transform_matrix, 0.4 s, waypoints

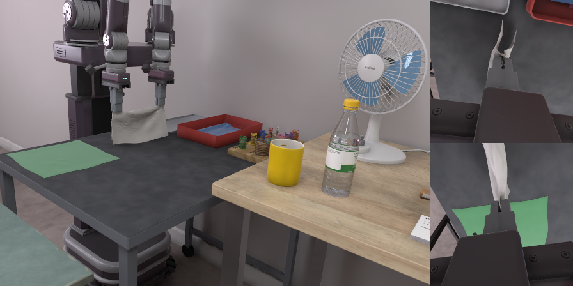R 275 -206 140, 0 0 -100, 100 0 0, 2. L 277 -6 140, 0 -1 -100, 100 -2 0, 2. Base. Camera 1293 -967 421, -58 76 -30, 78 62 7
right matrix: 0.003 1.000 -0.003 0.275 1.000 -0.003 0.003 -0.206 0.003 -0.003 -1.000 0.140; gripper: 0.002
left matrix: 0.017 1.000 0.005 0.277 1.000 -0.017 -0.005 -0.006 -0.005 0.005 -1.000 0.140; gripper: 0.002
base: 0.000 0.000 0.000

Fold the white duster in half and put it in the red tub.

right matrix: 0.003 1.000 -0.006 0.310 1.000 -0.003 0.002 -0.204 0.002 -0.006 -1.000 0.175; gripper: 0.000
left matrix: 0.016 1.000 0.005 0.314 1.000 -0.016 -0.002 -0.003 -0.002 0.005 -1.000 0.176; gripper: 0.004
